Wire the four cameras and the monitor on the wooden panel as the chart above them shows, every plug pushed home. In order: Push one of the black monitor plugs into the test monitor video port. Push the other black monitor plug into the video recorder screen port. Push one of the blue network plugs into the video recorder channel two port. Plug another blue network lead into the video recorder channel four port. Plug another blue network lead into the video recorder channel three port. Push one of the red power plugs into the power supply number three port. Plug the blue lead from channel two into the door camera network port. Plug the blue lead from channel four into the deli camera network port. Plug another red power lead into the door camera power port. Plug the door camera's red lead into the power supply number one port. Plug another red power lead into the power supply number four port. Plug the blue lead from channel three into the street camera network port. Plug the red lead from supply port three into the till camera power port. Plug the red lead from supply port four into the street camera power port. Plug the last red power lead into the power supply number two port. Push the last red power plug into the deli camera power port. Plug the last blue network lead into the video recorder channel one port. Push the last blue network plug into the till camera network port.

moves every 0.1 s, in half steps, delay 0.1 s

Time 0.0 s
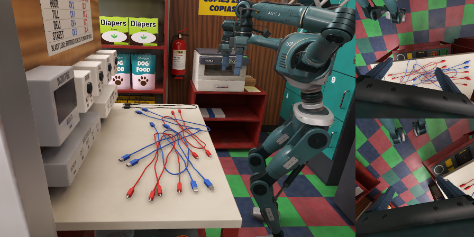C522 R571564589499600500469500405110e608528652 L561548486499600499470499405110e621502442

hold
B504501503
B513504511
B525509522
B537513533
B547516541
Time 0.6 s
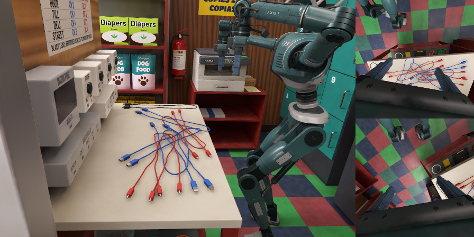C522 R562564584499600500473500404110e599528650 L557547480499600499474499403110e619502440

B553519547
B556521550
B558521551
B556520549
B551518545
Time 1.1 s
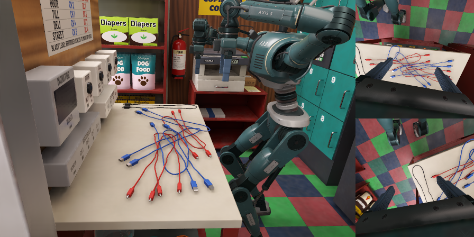C522 R523564558499600500494500400110e544528628 L539548456500600499495499400110e609502428

B544516539
B533512530
B522508520
B510503509
hold
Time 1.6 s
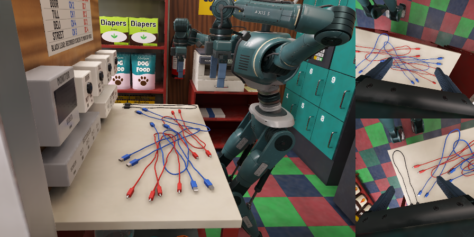C522 R506564543499600500504500400110e521528615 L533548442500600500505500400110e605502422

hold
hold
hold
hold
hold
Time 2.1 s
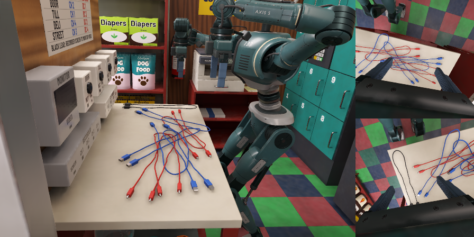C522 R507564543499600500504500400110e520528615 L533548442500600499505499400110e605502422

hold
L498500499
L495502497501500503500
L490506490498502506500
L486510485499504509500
L479514481499506512500
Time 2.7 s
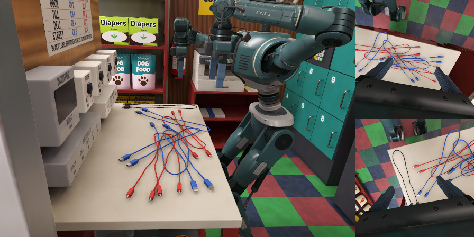C522 R507564543499600500504500400110e520528615 L531549441497600499503499400110e605503422

L471516475497506515500
L467518470495508518500
L461520468494510523500e506532487
L453524465493512524500
L447524464492514526500
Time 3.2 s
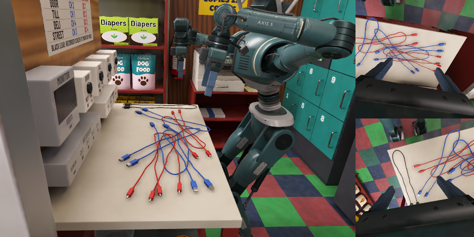C522 R507564543499600500504500400110e520527615 L521554432477597496495494400110e606513418

L443526463488516528500
L436526466484520530500e494560484
L430524471483524532500e486566485
L423522478479526534500e484562489
L417520487473530535500e477562491
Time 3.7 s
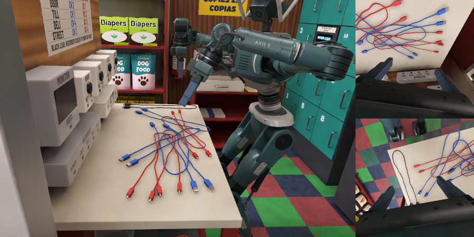C522 R507564543499600500504500400110e520528615 L503562423449586490478476405110e603529414

L412514498471532536500
L404506509467534538500e463562497
L402496522460538540500e460556502
L402484537456540543500e454554507
L403472550451540544500e452554510
